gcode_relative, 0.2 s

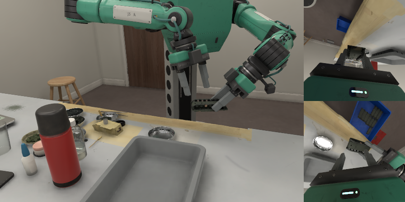R 585 -322 887, 24 16 -96, -10 98 14, 62. L 610 -269 832, -32 -61 -72, 89 -46 0, 45. Camera 1147 -675 1122, -87 32 -38, 36 93 -6

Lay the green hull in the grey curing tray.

T1 G91 G1 X-0.5 Y-1.5 Z0.6 A0.7 B-3.6 C6.8 S61.7
T2 G91 G1 X-0.3 Y0.1 Z-0.2 A-0.2 B0.0 C0.0 S38.9
